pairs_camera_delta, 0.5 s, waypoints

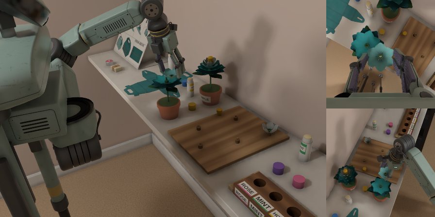R 28 -138 1071, 25 70 67, 83 21 -52, 65. Camera 633, -9 -87 -49

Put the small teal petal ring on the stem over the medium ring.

position x=-21 y=-24 z=+48 rotation rx=+0.2 ry=-2.4 rz=-1.3 grip=-2
